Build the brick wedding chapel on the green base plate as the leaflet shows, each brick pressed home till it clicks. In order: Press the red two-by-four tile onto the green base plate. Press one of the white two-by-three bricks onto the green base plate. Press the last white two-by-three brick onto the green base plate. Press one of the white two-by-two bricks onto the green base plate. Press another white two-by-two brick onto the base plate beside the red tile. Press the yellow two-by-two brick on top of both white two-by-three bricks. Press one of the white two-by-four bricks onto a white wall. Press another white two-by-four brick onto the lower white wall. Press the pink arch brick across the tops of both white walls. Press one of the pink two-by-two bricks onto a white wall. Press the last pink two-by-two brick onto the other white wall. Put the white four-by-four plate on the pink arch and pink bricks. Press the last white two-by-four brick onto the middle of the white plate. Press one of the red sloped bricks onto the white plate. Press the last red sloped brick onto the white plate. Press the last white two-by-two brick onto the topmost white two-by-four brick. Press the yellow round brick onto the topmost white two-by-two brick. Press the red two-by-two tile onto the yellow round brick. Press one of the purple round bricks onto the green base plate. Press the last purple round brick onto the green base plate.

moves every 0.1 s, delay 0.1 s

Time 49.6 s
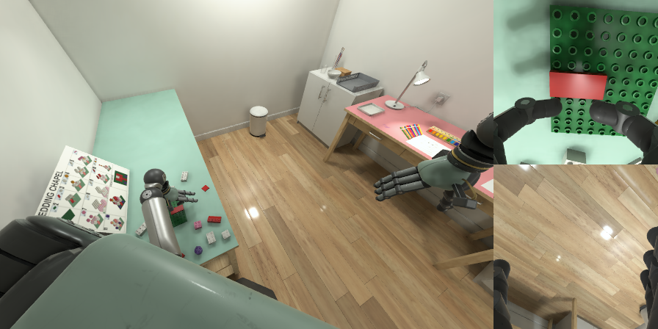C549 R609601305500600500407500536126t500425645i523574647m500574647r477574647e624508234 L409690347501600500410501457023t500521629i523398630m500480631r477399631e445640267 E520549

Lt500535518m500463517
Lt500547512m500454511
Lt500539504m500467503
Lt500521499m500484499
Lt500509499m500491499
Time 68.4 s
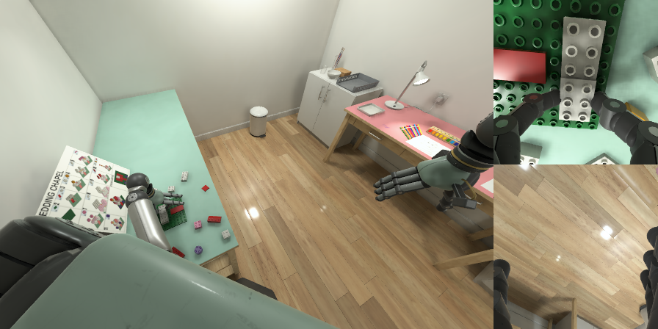C549 R609601305500600501407500536126t500425645i523574647m500574647r477574647e623508235 L392694346501600501410501456025t500523645i523399631m500480646r477397629e439640271 E520549

L503515499499500498500
L503514499
Li500496496
L502509499499500499500
L501505499
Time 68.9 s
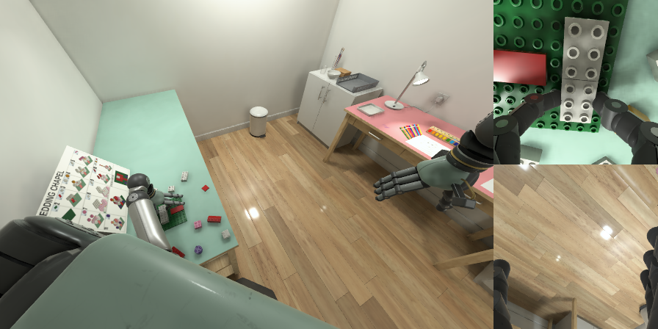C548 R609602306500600501407500536126t500425645i523574647m500574647r477574647e623508236 L392695347501600501410502456024t500524644i523399631m500481645r477397629e438640271 E520549

L499503499500500500500i500496496
L499501499
L499501499
L499501499
hold
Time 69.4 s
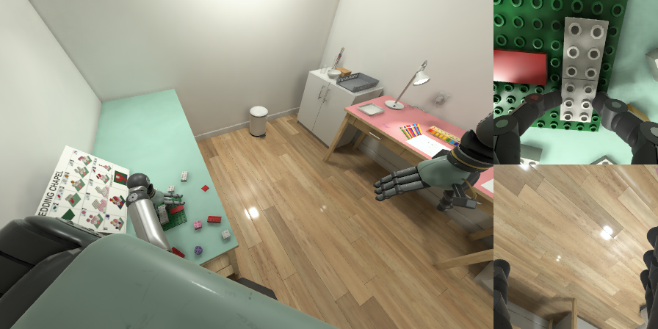C549 R609601305500600500407500536126t500425645i523574647m500574647r477574647e623508235 L392694346501600501410501456025t500524644i523397629m500481645r477397629e439640270 E520549

hold
Lt500487496i500498499m500519493r500498499
L499500499t500501500i500499500m500501500r500499500
Lm500500501
L499499499t500501500m500500499
Li500501501m500500499r500501501
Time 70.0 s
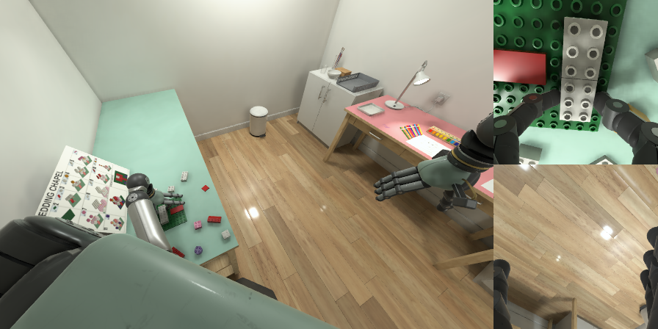C549 R609601305500600500407500536126t500425645i523574647m500574647r477574647e623508234 L392694346501600501410501456029t500525645i523397628m500479646r477396628e439640270 E520549

L500498499t500501500m500500499
L500493499t500505500m500496500
L500489499t500510500m500490500
L500486500t500512500m500486501
L499485498t500510500m500488501
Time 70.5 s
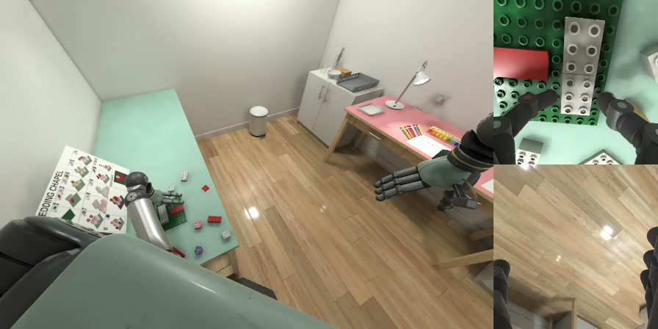C549 R609601305500600500407500536126t500425645i523574647m500574647r477574647e624508234 L392691345501600501410501456041t500531645i523397629m500473646r477397629e440640270 E520549

L494485487t500506500
L488487474m500497500
L484487464500499500500t500501500
L481487457
L479488453499499500500
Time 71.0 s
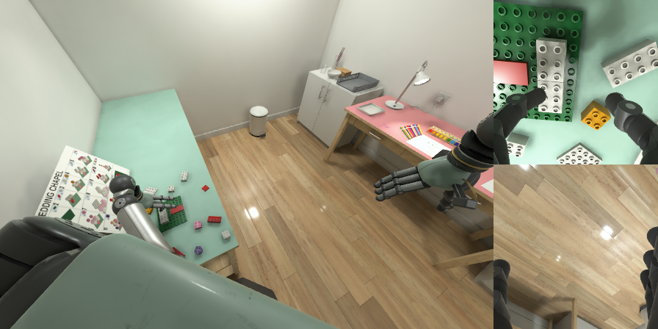C549 R609601305500600500407500536126t500425645i523574647m500574647r477574647e624508234 L386683334501600501411501455057t500539645i523397629m500463647r477397629e444640269 E520549

L479490453499499500500
L478492453499499500500
L478495453499498500500
L478497452
L479500453500499500500
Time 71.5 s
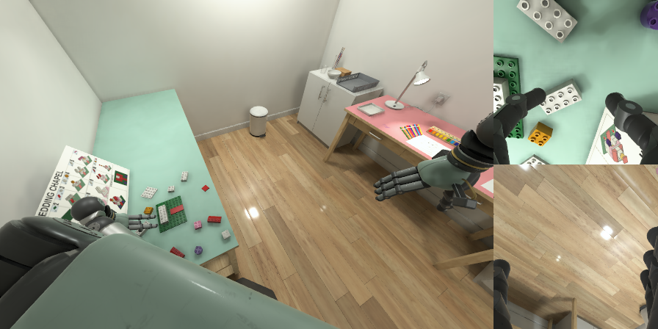C549 R609601305500600500407500536126t500425645i523574647m500574647r477574647e624508235 L374679308501600500412501453057t500538645i523397629m500463647r477397629e449640266 E520549

L478503452
L478505453499499501500
L478508453499498501500
L478510453
L479513454
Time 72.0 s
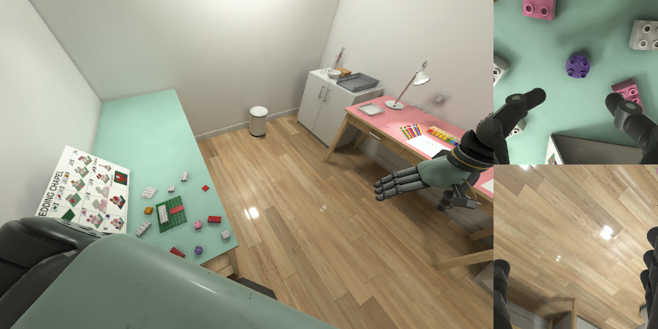C549 R609601305500600500407500536126t500425645i523574647m500574647r477574647e624508235 L362682283501600501413501451057t500538645i523397629m500463647r477397629e448640266 E520549

L480514457499499500500
L483513462
L488511471500499501500
L493506485500499501500
L498502495
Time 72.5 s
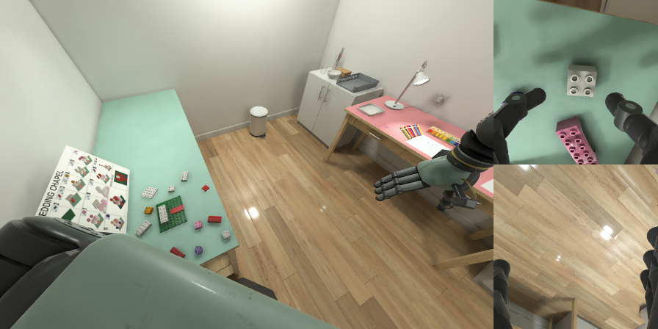C549 R609601305500600500407500536126t500425645i523574647m500574647r477574647e624508235 L353689264501600500414501450058t500538645i523397629m500463647r477397629e441641264 E520549

L500500499
hold
L500501499t500498500m500502500
L499507498t500495500m500505500
L499513498t500491500m500509500
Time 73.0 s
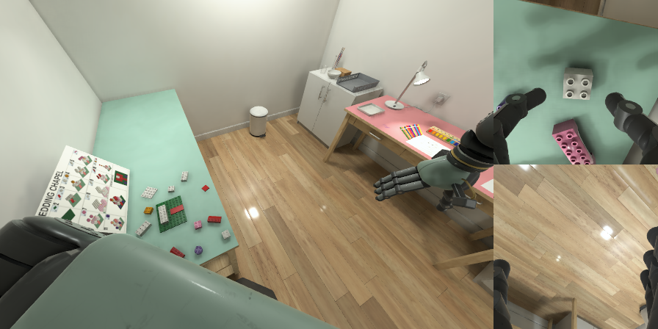C549 R609601305500600500407500536126t500425645i523574647m500574647r477574647e624508235 L353689263500600500414500449056t500538645i523397629m500464647r477397629e441641263 E520549

L499513498t500489500m500511500
L500511499t500488500m500512500
L500506499t500488500m500512500
Lt500497500m500505499r500501500
Lt500490497i500503502m500516494r500503502
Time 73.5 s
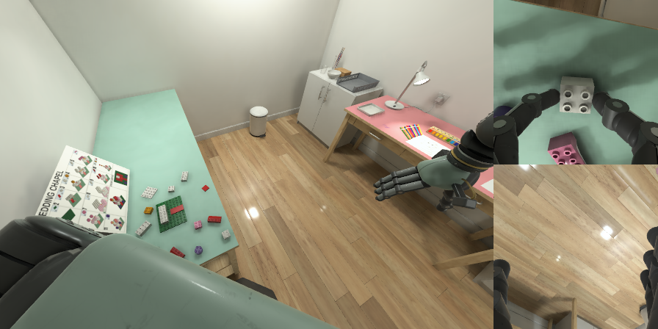C549 R609601305500600500407500536126t500425645i523574647m500574647r477574647e624508235 L353695263500600500414500449029t500524645i523397629m500478647r477397629e441641261 E520549

Lt500481492i500505505m500529486r500505504
Lt500475489i500506505m500536482r500505504
Li500506505m500534483r500505504
Lt500476490i500506505m500535483r500504503
Li500507505
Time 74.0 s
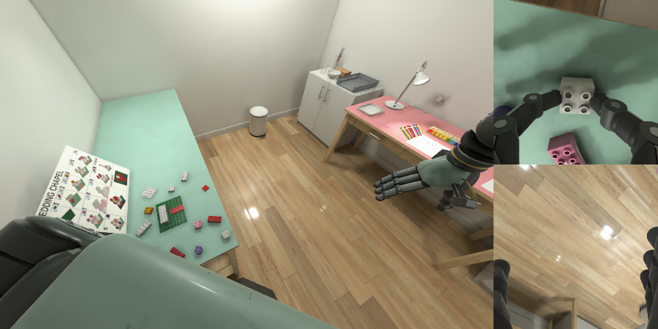C549 R609601305500600500407500536126t500425645i523574647m500574647r477574647e624508235 L353695263500600500414500449025t500523644i523404635m500480646r477408638e441641261 E520549

L500495500i500507505r500502501
L500489499
L499482499i500505503m500535482r500502501
L499479499i500503502r500504502
L500486500r500505503
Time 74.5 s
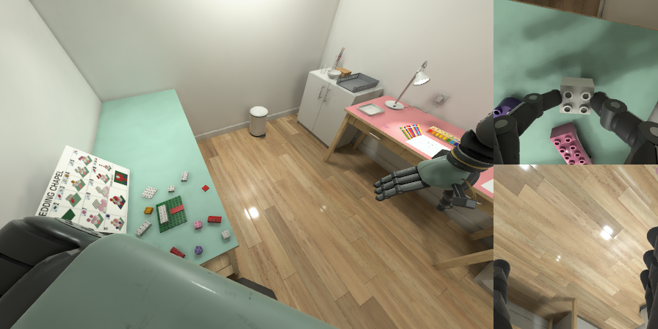C549 R609601305500600500407500536126t500425645i523574647m500574647r477574647e624508235 L353689263500600500414500449025t500523644i523413641m500480646r477411640e441641263 E520549

L500495499i500502501r500505503
Li500501500r500505502
hold
Li500493495r500492495
Li500487491r500486491
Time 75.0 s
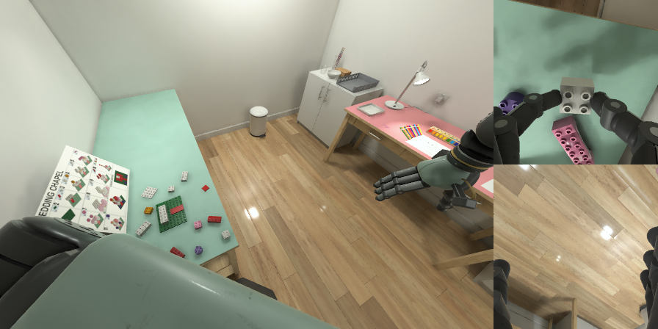C549 R609601305500600500407500536126t500425645i523574647m500574647r477574647e624508235 L353687263500600500414500449025t500523644i523415642m500480646r477419643e440641264 E520549

Li500487491r500486491
Li500488490r500487490
Li500492493r500490492
Lr500493494
hold
